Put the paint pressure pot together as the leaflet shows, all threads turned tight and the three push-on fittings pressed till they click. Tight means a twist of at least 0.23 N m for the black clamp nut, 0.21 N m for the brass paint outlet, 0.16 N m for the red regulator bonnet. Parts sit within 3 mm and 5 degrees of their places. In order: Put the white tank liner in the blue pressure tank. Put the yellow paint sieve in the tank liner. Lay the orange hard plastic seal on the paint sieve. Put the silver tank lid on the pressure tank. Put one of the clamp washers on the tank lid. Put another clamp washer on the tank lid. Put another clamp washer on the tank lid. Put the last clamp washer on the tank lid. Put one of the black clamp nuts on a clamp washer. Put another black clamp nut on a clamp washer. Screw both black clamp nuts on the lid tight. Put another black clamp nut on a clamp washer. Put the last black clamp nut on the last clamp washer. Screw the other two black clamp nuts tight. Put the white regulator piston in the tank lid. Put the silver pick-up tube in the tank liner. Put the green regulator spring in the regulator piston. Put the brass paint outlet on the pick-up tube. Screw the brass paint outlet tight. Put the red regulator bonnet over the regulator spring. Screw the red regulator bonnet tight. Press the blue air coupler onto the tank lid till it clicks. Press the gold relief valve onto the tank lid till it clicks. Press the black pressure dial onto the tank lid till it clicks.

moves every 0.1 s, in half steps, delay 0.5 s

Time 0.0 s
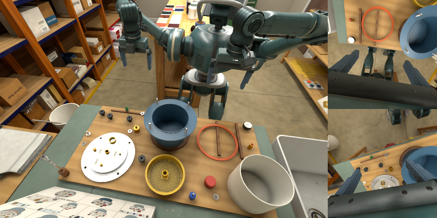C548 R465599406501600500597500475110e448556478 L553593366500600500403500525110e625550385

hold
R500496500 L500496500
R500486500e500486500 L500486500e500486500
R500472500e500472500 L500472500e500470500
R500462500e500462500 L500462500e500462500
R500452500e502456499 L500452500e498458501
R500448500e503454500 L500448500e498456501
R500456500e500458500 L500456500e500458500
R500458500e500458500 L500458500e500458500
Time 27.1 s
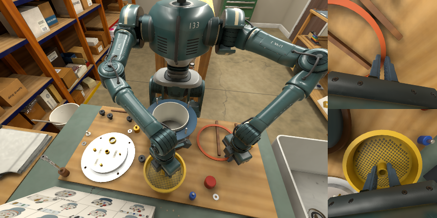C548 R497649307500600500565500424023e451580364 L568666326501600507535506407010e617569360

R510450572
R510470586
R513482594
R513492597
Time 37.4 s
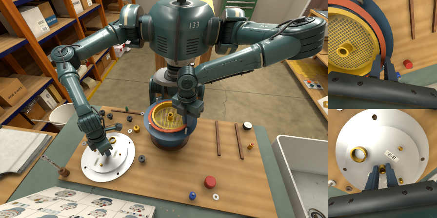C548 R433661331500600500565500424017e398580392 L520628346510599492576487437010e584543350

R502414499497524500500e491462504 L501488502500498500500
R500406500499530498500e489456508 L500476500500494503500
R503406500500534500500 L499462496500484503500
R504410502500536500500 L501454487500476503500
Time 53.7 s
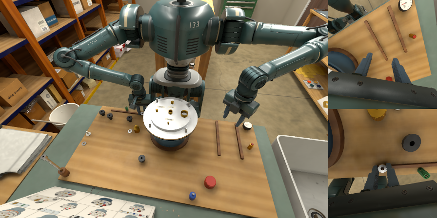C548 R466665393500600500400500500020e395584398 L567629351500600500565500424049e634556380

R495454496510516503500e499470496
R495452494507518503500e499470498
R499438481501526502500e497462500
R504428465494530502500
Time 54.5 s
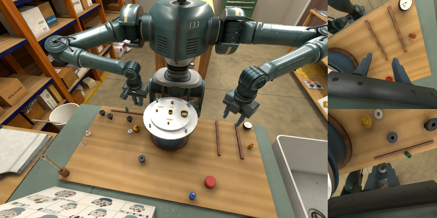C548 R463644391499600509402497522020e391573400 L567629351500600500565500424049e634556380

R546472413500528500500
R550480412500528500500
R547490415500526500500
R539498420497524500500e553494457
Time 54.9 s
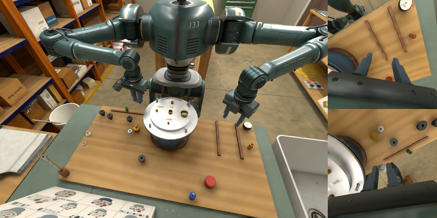C548 R466628380500600501412499547020e394565397 L567629351500600500565500424049e634556380

R527502439497518500500e536498472
R515504459499512498500e523500484 L500500500
R506504481
hold
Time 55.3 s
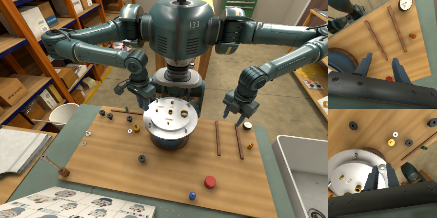C548 R477621361500600501424499565020e405562384 L567629351500600500565500424049e634556380

hold
hold
hold
hold
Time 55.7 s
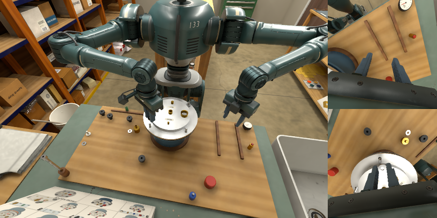C548 R483621347500600500434500576020e414561377 L567629351500600500565500424049e634556380

hold
R497502500
hold
R500500500
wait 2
R499502498
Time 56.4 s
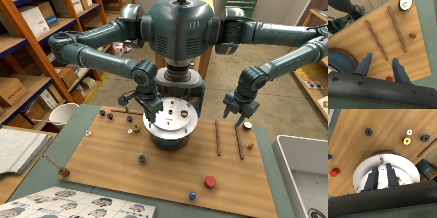C548 R483621346500600500435500576020e414561377 L567629351500600500565500424049e634556380

R498506497500502503500
R495510496
R495510496
R495510496
R498510497
R499512498
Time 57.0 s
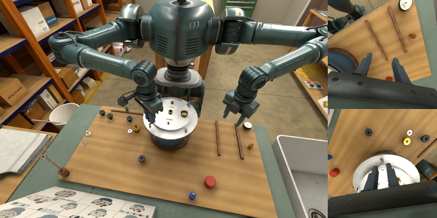C548 R483622346500600500435500576020e414561377 L567629351500600500565500424049e634556380

R500512500
R501512502
R501510502
R500510500
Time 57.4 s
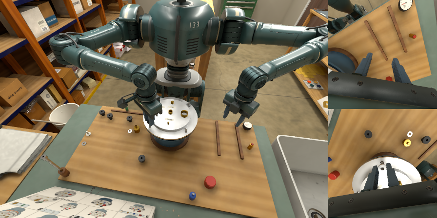C548 R482624345499600500435499576020e414562377 L567629351500600500565500424049e634556380

R499512498
R500512500
R500512500
R500512500
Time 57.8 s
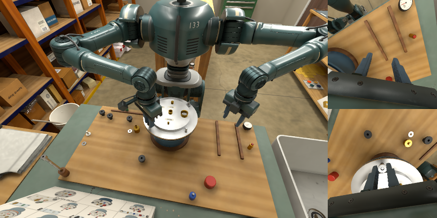C548 R482627345499600500435500576020e414563376 L567629351500600500565500424049e634556380

R500512500
R500508500
R500504500
hold
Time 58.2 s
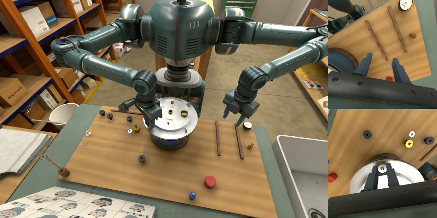C548 R482629345499600500435500576020e414565376 L567629351500600500565500424049e634556380

hold
R500500500500500500510
hold
hold
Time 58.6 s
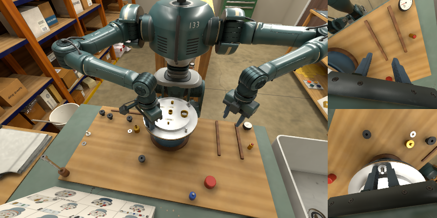C548 R482631345499600500435500576020e414566376 L567629351500600500565500424049e634556380

hold
R498496501500500500512
R498486501500502500500
R490474500500504500500
R473468500500508500500
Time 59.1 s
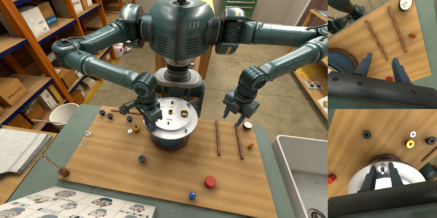C548 R482631345499600500435500576030e414566376 L567629351500600500565500424049e634556380

R454476501500512500500
R434498508500516500500
R425522519502516499500
R427536535502514499500
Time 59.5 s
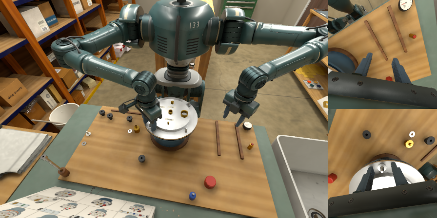C548 R482629346499600500436500577042e414565376 L567629351500600500565500424049e634556380

R432542549500514500500
R442548559500514500500
R455556557500514500500e461516555
R465568547500514500500
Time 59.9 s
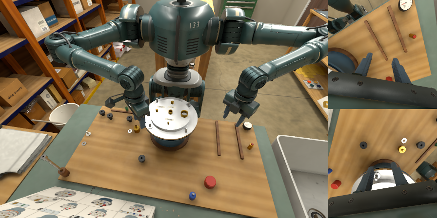C548 R470626347499600500444500583042e407563382 L567629351500600500565500424049e634556380

R476578532500512500500
R487584517500512500500
R495578506500510500500
R500556503500508500500
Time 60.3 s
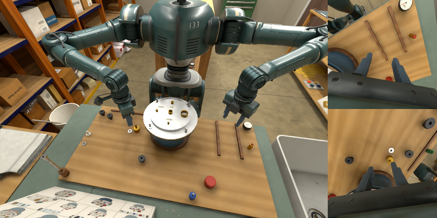C548 R456636358500600500453500588042e394568396 L567629351500600500565500424049e634556380

R500534500
hold
R500502500
hold
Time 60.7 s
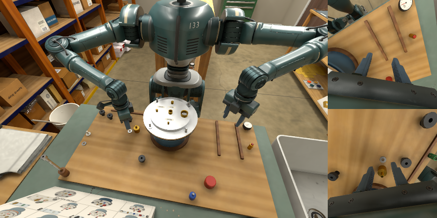C548 R452654364500600500462500593042e390574402 L567629351500600500565500424049e634557380

hold
hold
R500506500500502500489
R503512500
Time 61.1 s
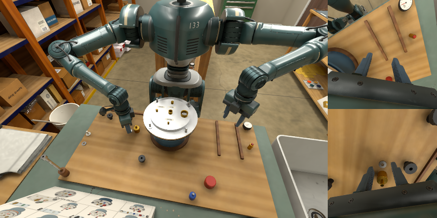C548 R451660364500600500464500593042e391579401 L567629351500600500565500424049e634557380

R503520500
R503524500
R501522502501500502500e507504490
R501518502
R500512500
R500508500
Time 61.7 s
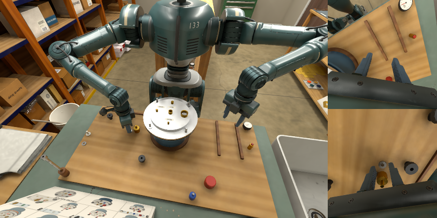C548 R452662364500600500465500594031e392579401 L567629351500600500565500424049e634557380

hold
hold
R500500500500500500482
hold
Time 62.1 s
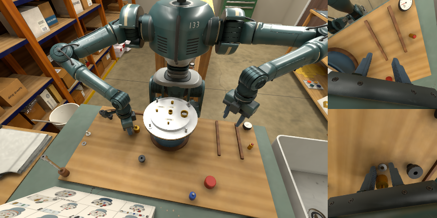C548 R452666364500600500465499594031e393581400 L567629351500600500565500424049e634556380

hold
hold
hold
hold
R500500500500500500492
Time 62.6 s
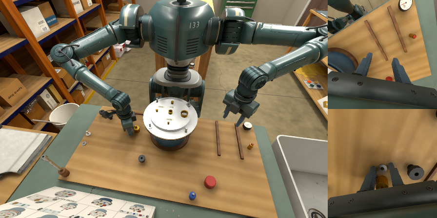C548 R452667364499600500465499594031e393581399 L567629351500600500565500424049e634556380

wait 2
R500492500500498500500
R500480500500494500500
R500466500500486500500
R500454500500478500500
R500448500500472500500
R501448502500468500500
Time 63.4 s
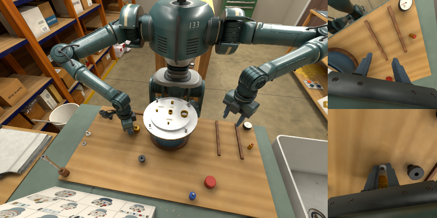C548 R452667364500600500465499594020e393581399 L567629351500600500565500424049e634556380

R502446499500464500500
R503448500500464500500
R504450502500466500500e495470504
R508452504500466500500
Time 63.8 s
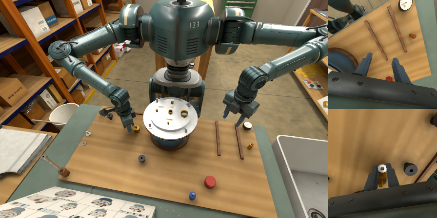C548 R452660364499600500456500590020e392578400 L567629351500600500565500424049e634556380

R512454506500466500500
R513458508500466500500
R517460510501466502500
R521464512501466502500
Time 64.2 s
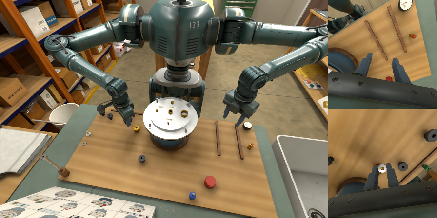C548 R452648364500600500434500575020e390573402 L567629351500600500565500424049e634556380

R527468513500466500500
R529470516500466500500
R533472518502466499500
R537474520502466499500e520482476
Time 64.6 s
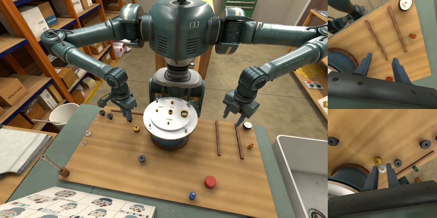C548 R454638365500600499417500555020e390567402 L567629351500600500565500424049e634556380

R541478522500466500500e522478472
R542480524500466500500e525486470
R542482524500466500500
R544482523500466500500
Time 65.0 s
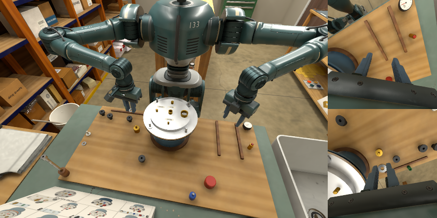C548 R459631368499600499406499535020e392564399 L567629351500600500565500424049e634556380

R545482525500466500500
R545484525500466500500
R544486523500466500500
R541488522502466499500
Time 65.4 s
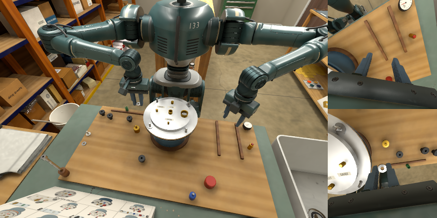C548 R469625374499600500400499505020e397560393 L567629351500600500565500424049e634557380

R535494522502466499500
R529502516500470500500
R517508510500478500500
R508508504500486500500
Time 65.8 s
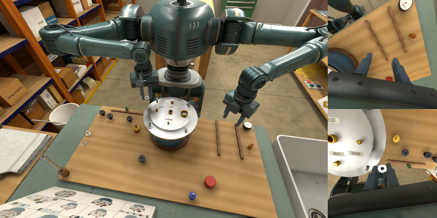C548 R477622378499600499402499482020e404558385 L567629351500600500565500424049e634557380

R503506500
R500502500500498500500
hold
hold
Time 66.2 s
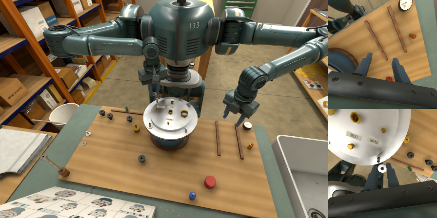C548 R486620384499600500411499455020e411557379 L567629351500600500565500424049e634557380

R500502497
R502504496
R504506495
R504508495
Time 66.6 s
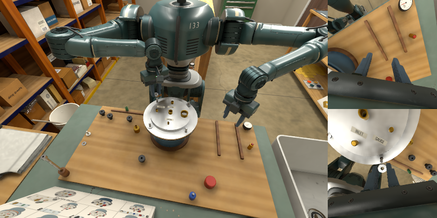C548 R487621384499600500414499449020e413558378 L567629351500600500565500424049e634557380

R504508495499500498500
R504506495
R502506496
R502510499
R502512499
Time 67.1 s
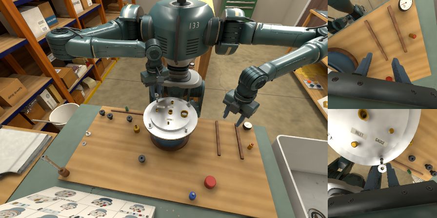C548 R487622383499600500414499449020e413558378 L567629351500600500565500424049e634557380

R500510500
R500510500
R500512500
R499512498
